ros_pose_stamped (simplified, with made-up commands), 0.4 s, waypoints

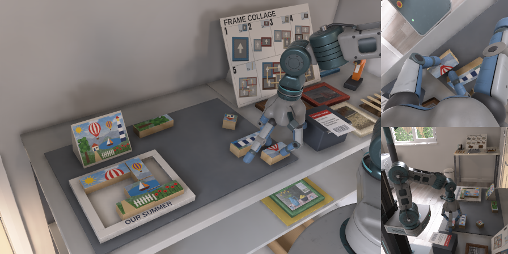R 392 -10 51, 0 0 -100, 99 13 0, 33, tips 0 -26 158, 124 0 139, 0 27 158, -124 0 138. Camera -99 644 655, 66 -48 -58, -56 -83 5
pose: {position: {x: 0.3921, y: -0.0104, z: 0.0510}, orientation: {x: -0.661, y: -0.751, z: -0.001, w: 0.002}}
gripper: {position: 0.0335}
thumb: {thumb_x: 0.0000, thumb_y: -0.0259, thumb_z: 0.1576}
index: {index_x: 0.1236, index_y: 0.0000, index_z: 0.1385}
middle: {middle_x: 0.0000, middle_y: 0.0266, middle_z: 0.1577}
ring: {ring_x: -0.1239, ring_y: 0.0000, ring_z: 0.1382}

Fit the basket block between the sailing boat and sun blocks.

pose: {position: {x: 0.3921, y: -0.0106, z: 0.0430}, orientation: {x: -0.661, y: -0.751, z: -0.002, w: 0.002}}
gripper: {position: 0.0060}
thumb: {thumb_x: 0.0000, thumb_y: -0.0118, thumb_z: 0.1523}
index: {index_x: 0.1186, index_y: 0.0000, index_z: 0.1430}
middle: {middle_x: 0.0000, middle_y: 0.0066, middle_z: 0.1499}
ring: {ring_x: -0.1189, ring_y: 0.0000, ring_z: 0.1427}
